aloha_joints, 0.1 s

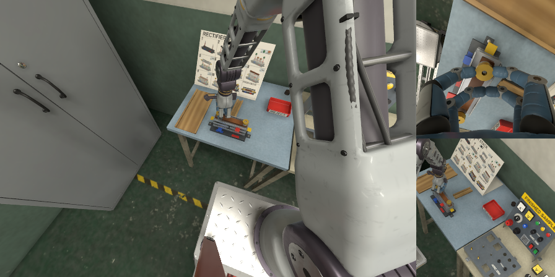R joints -32 47 107 0 26 8, 651 287 917, 0 0 -100, 91 41 0, 23, tips 19 -21 131, 18 18 131, -18 6 127, -18 -7 127. Torso joints 548. Camera 187 210 1502, 46 15 -88, 31 -95 0
[-0.562, 0.822, 1.864, -0.006, 0.456, 0.140, 0.18, 0.019, -0.021, 0.131, 0.018, 0.018, 0.131, -0.018, 0.006, 0.127, -0.018, -0.007, 0.127, 0.548]

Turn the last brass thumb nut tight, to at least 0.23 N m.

[-0.568, 0.815, 1.890, -0.009, 0.435, 0.659, 0.06, 0.018, -0.012, 0.127, 0.018, 0.005, 0.125, -0.018, 0.004, 0.125, -0.018, -0.004, 0.125, 0.548]
